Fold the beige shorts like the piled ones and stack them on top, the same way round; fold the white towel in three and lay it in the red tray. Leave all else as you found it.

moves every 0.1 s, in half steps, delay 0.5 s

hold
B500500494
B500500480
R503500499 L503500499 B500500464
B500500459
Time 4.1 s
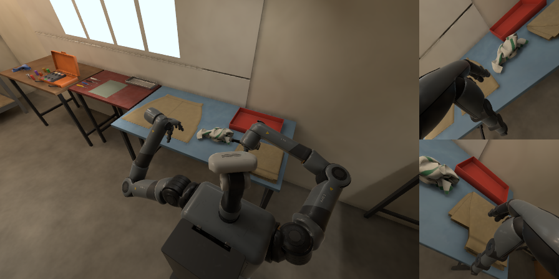C544 R553699420500600500549500587096t517487622i529606624m506607625r482607621e615653348 L449689445500600500450500413096t517513622i529394623m506393625r482393621e408703367

L504498500 B500500469
hold
R493498501 L494500499 B502500505
B504500515
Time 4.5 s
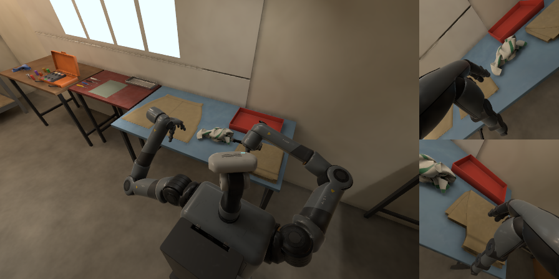C544 R557699419500600500553500585096t517487622i529606624m506607625r482607621e616653346 L453689447501600500447500415096t517513622i529394623m506393625r482393621e409704369

B507500521
B509500525
L502500501 B512500531
B514500537
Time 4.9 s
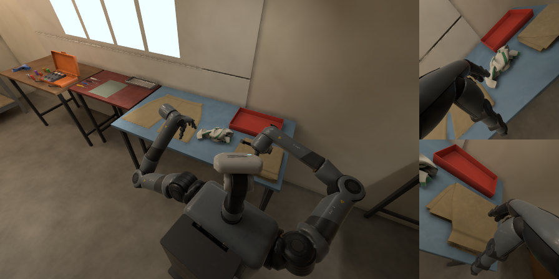C544 R567699414500600500559500581096t517487622i529606624m506607625r482607621e619653335 L466689451500600500441500419096t517513622i529394623m506393625r482393621e416703378

R497500501 L496502500 B516501543
B518501549
B521501553
R499500502 B523501557
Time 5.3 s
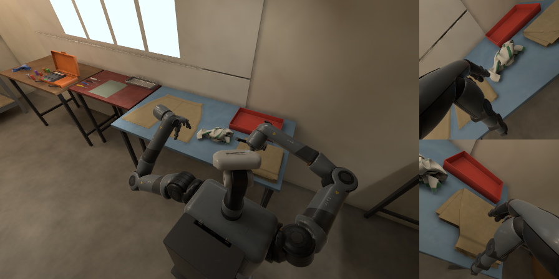C544 R561699421500600500554500584096t517487622i529606624m506607625r482607621e619653344 L457689451500600500446500416096t517513622i529394623m506393625r482393621e413703375

B524501563
B526502568
B527502572
R498500499 L498500499 B528502574
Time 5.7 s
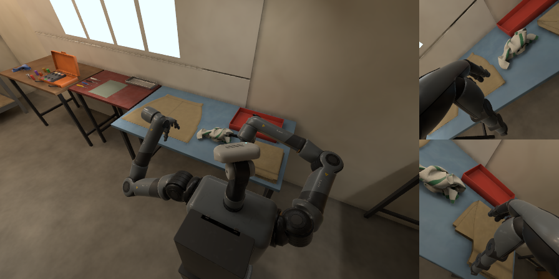C544 R547699433500600500541500591096t517487622i529606624m506607625r482607621e616653364 L441689448500600500459500409096t517513622i529394623m506393625r482393621e408704368

B530502577
B531503580
B531503581
B532503582
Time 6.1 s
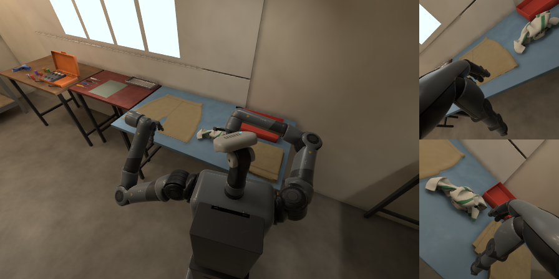C544 R526699448500600500523500597096t517487622i529606624m506607625r482607621e607653393 L419689442500600500477500403096t517513622i529394623m506393625r482393621e403704357

B532503582
B532503582
B532503581
B531503581
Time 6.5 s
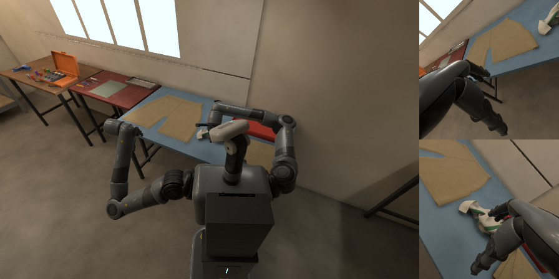C544 R497699460500600500498500600096t517487622i529606624m506607625r482607621e589653425 L394689428500600500501500400096t517513622i529394623m506393625r482393621e399704342

B531503580
L499500497 B530503577
B530503575
B528503572
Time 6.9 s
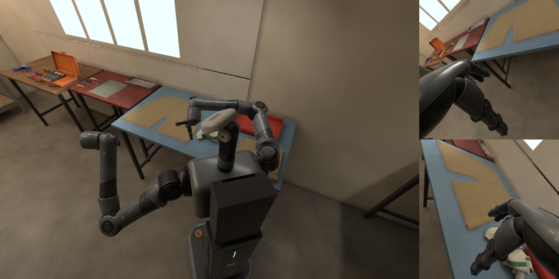C544 R464699464500600500473500596096t517487622i529606624m506607625r482607621e562653454 L372689407500600500527500404096t517513622i529394623m506393625r482393621e399704325

B527502568
B525502564
B524502561
L502498501 B522502558
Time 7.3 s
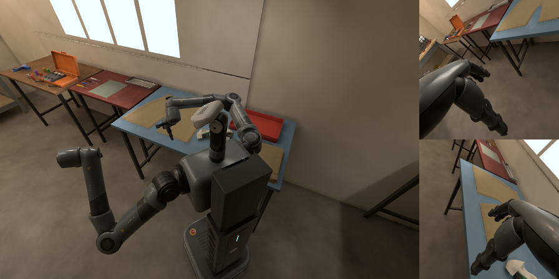C544 R431699460500600500450500587096t517487622i529606624m506607625r482607621e529653475 L357689382500600500550500413096t517513622i529394623m506393625r482393621e403704310

B520502551
B517502545
B515502540
L502498501 B514501536
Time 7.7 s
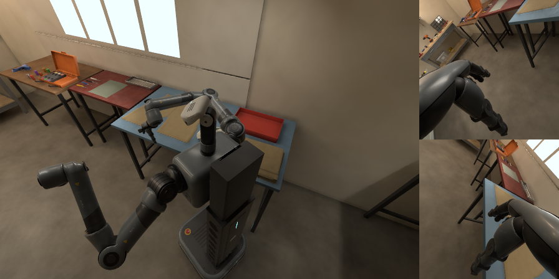C544 R405699451500600500433500574096t517487622i529606624m506607625r482607621e497653486 L349689359500600500567500426096t517513622i529394623m506393625r482393621e410704298

R502500501 B511501529
L499500502 B508501523
B506501518
R504498502 L502498501 B504501512
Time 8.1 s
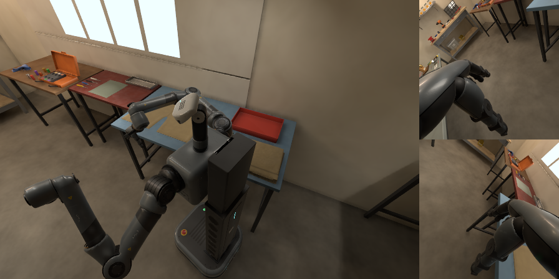C544 R388699441500600500422500563096t517487622i529606624m506607625r482607621e472653489 L346689341500600500578500437096t517513622i529394623m506393625r482393621e416704289

hold
L501500503
hold
hold
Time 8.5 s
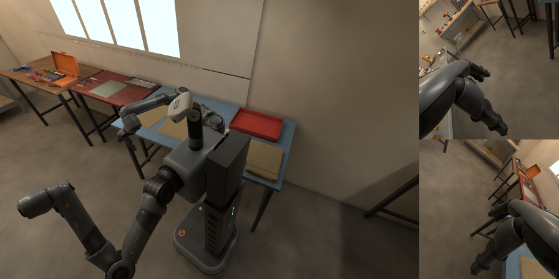C544 R379699434500600500417500556096t517487622i529606624m506607625r482607621e457653490 L346689332500600500582500443096t517513622i529394623m506393625r482393621e420704285

hold
hold
hold
hold
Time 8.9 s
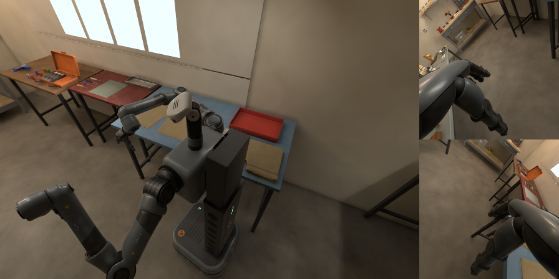C544 R378699434500600500417500556096t517487622i529606623m506607625r482607621e455653490 L346689331500600500583500444096t517513622i529394623m506393625r482393621e421703285

B500500500
R501500498498500499500
R503504497494502499500
R507506494488506497500
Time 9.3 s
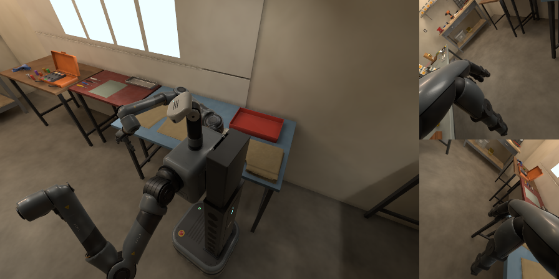C544 R378699433500600500417500555096t517487622i529606624m506607625r482607621e455653490 L346689331500600500583500445096t517513622i529394623m506393625r482393621e421703284

R512508492481508494500e506508507
R516510487475510493500e510508511
R518510484469512491500e513512514
R519508480461516490500e518518519
R522506479455520487500e520522519
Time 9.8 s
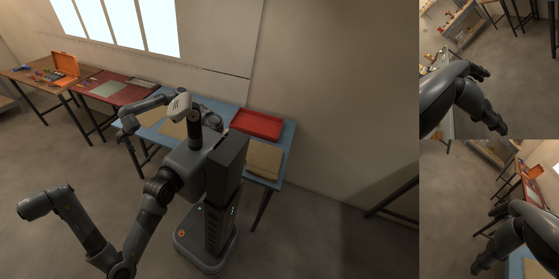C544 R379699433501600497417502556096t517487622i529606623m506607625r482607621e455653490 L346689330500600500583500445096t517513622i529394623m506393625r482393621e421703284

R525502478453524484500e522524520
R524494475447528481500e525524522
R522486475441534479500e529528523
R520476478437538475500e532530522
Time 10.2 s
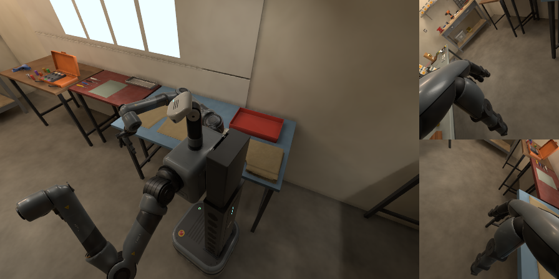C544 R382701429505597476423519561096t517487622i529606623m506607625r482607621e457655492 L346689331500600500583500445096t517513622i529394623m506393625r482393621e422703284

R515466485434542471500e536530527
R510456491430546470500e540532524
R504448502426548464500e544532523
R496440515422552458500e545530522
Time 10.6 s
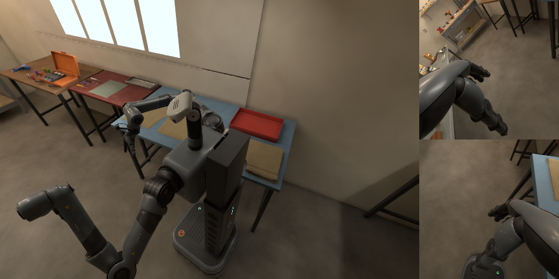C544 R388700422507579440440552561096t517487622i529606623m506607625r482607621e462660497 L346689331500600500583500445096t517513622i529394623m506393625r482393621e421703284

R488434534419556454500e550536520
R480432552417556449500e553532519
R475434572417556445500e554526517
R471442592414558441500e559532515
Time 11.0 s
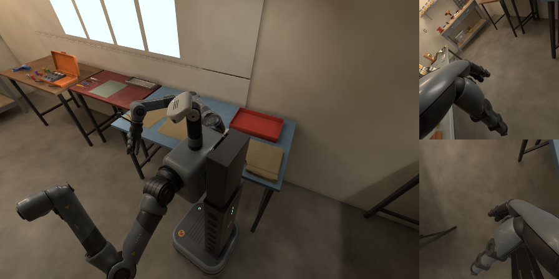C544 R390691418494539408474588539096t517487622i529606623m506607625r482607621e469667502 L346689331500600500583500445096t517513622i529394623m506393625r482393621e421703284

R467448612411556440500e562528512
R469464633408554436500e561524509
R473480649404552435500e565524506
R479496661402550434500e566518504
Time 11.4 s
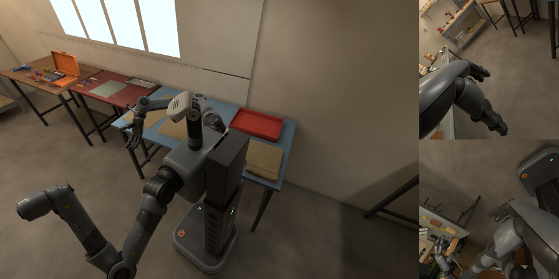C544 R386675426458490410515597482096t517487622i529606623m506607625r482607621e480673506 L346689331500600500583500445096t517513622i529394623m506393625r482393621e422703284

R489514667401548436500e565512502
R499532669398546439500e564510499
R511550670396544442500e563508496
R524564672395542446500e561500496
